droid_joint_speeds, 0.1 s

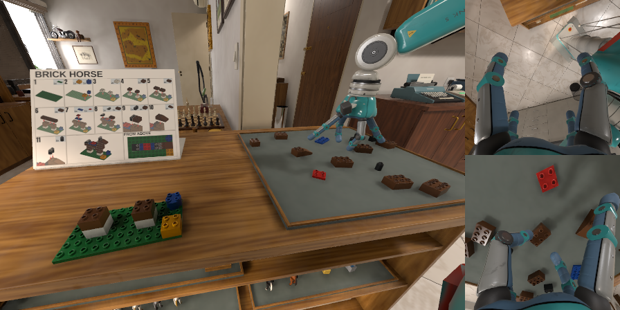R joints 55 106 -84 108 -81 57 -129, 321 -559 914, 1 1 -100, 77 -64 1, 43, tips 0 -28 123, 95 0 110, 0 28 123, -94 0 110. L joints 127 89 -80 108 -47 114 -35, 304 326 1307, 0 0 -100, 0 -100 0, 126, tips 0 73 123, 73 0 123, 0 -73 123, -73 0 123. Torso joints 476. Base. Head -35 28. Camera 151 -53 1098, 72 -51 -46, -58 -82 0

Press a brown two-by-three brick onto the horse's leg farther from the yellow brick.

[-0.05, -0.05, -0.03, -0.07, 0.00, -0.06, -0.06, 0.66, 0.000, 0.000, 0.000, 0.000, 0.000, 0.000, 0.000, 0.000, 0.000, 0.000, 0.000, 0.000, 0.00, 0.00, 0.00, 0.00, 0.00, 0.00, 0.00, 0.00, 0.000, 0.000, 0.000, 0.000, 0.000, 0.000, 0.000, 0.000, 0.000, 0.000, 0.000, 0.000, 0.000, 0.000, 0.000, 0.00, 0.00, 0.00]
